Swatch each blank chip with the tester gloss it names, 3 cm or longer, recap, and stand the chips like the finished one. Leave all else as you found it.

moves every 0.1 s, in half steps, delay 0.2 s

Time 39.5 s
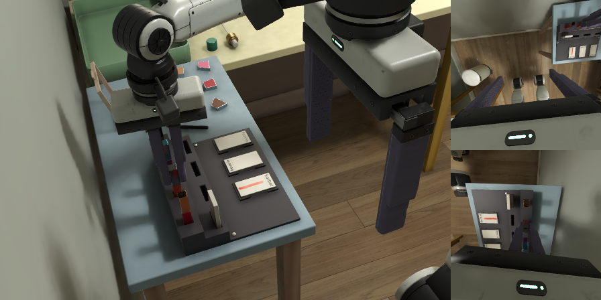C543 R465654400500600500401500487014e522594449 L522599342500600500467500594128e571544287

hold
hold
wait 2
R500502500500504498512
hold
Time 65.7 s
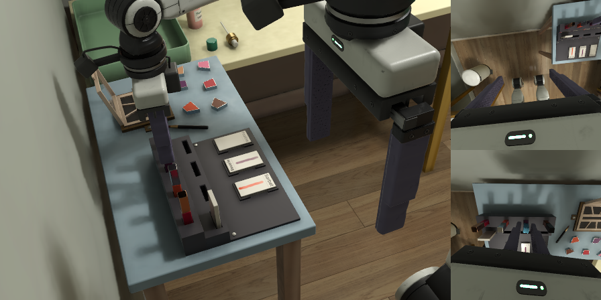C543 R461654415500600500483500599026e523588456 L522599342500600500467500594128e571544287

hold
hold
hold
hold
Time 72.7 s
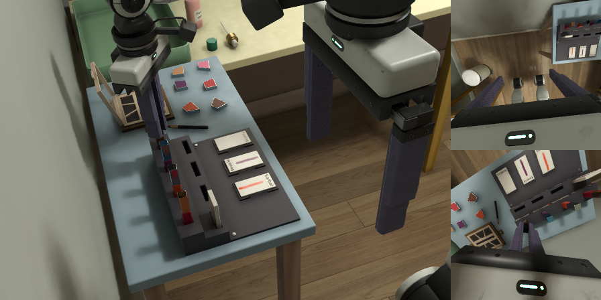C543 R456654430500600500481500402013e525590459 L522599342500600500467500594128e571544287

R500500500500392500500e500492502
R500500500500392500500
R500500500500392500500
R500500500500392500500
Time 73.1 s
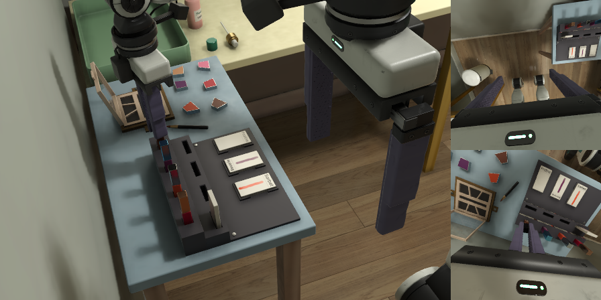C543 R456654430500600500559500419013e525590459 L522599342500600500467500594128e571544287

R500500500500392500500
R500500500500390500500e500490502
R500500500500390500500
R500500500500392500500
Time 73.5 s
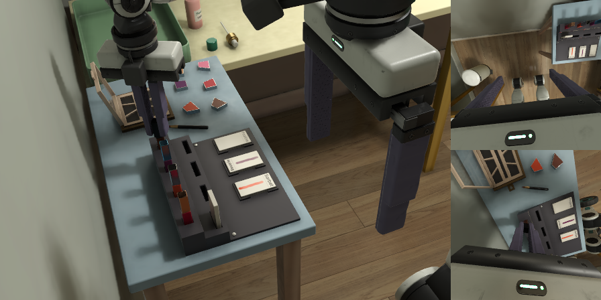C543 R456654430500600500599500489013e525589459 L522599342500600500467500594128e571544287

R500500500500392500500
R500500500500392500500
R500500500500392500500
R500500500500392500500
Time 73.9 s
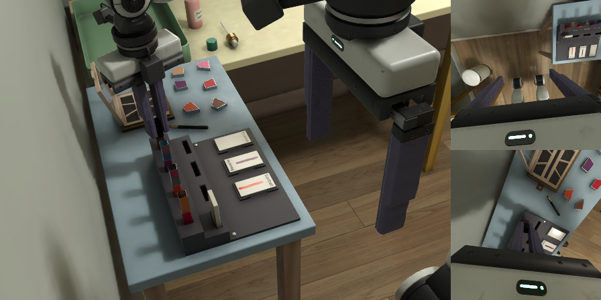C543 R456654430500600500575500566013e525588459 L522599342500600500467500594128e571544287

R500500500500392500500e500492502
R500500500500398500500
R500500500500438500500
R500500500500480500500
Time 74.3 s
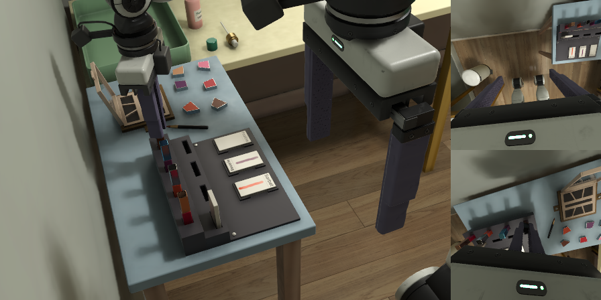C543 R456654430500600500502500600013e525588460 L522599342500600500467500594128e571544287

hold
hold
R500500500500500500513
hold
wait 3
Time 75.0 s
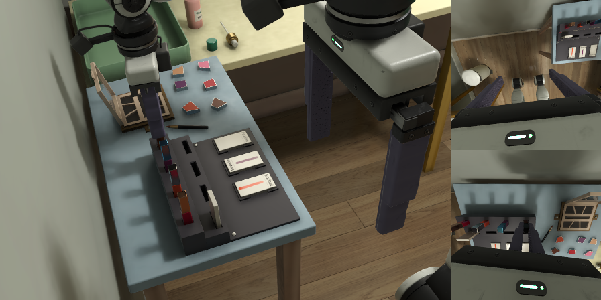C543 R456654430500600500484500599013e525587460 L522599342500600500467500594128e571544287

hold
R500500500500522500500
R500500500500564500500
R500500500500594500500
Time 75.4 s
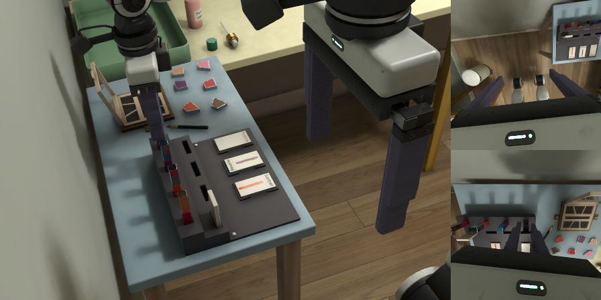C543 R456654430500600500484500599026e525587460 L522599342500600500467500594128e571544287

R500500500500602500500
R500500500500602500500e500498500
R500500500500602500500
R500498500500602500500
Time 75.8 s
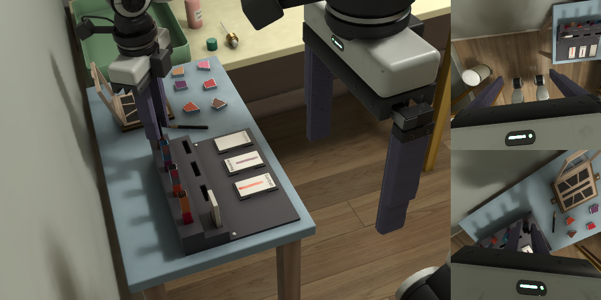C543 R456654430500600500544500590026e525588460 L522599342500600500467500594128e571544287

R500500500500602500500
R500500500500602500500
R500502500500602500500e500500500
R500500500500602500500
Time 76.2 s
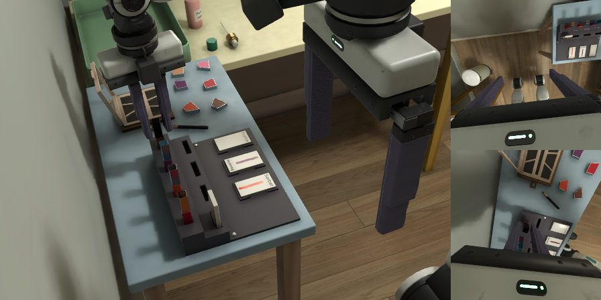C543 R456653430500600500595500532026e525589459 L522599342500600500467500594128e571544287

R500498500500602500500
R500500500500602500500
R500500500500602500500e500500500
R500500498500602500500
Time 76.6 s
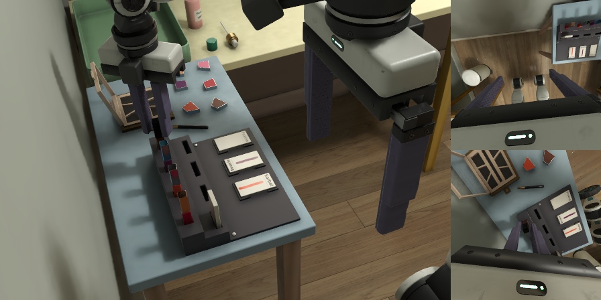C543 R456653430500600500594500465026e525589459 L522599342500600500467500594128e571544287

R500500500500604500500
R500502500500604500500
R500500500498602500500e500498502
R500500500500602500500
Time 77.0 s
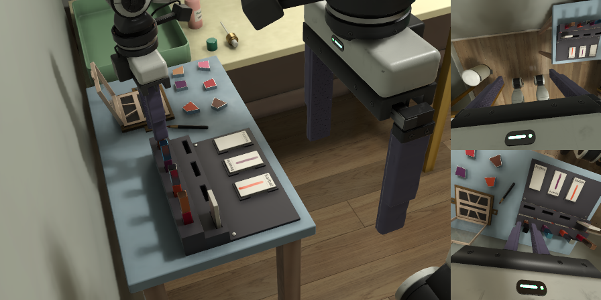C543 R456654430500600500532500405026e525590459 L522599342500600500467500594128e571544287

R500500500500602500500
R500500498500602500500
R500500500500602500500
R500500500500602500500
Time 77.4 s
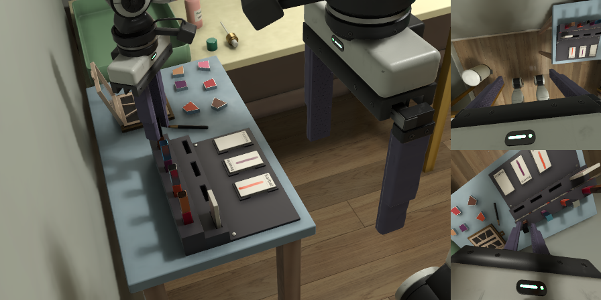C543 R456654430500600500456500410026e525590459 L522599342500600500467500594128e571544287

R500500500498602500500e500498502
R500500500500578500500
R500500502500538500500
hold
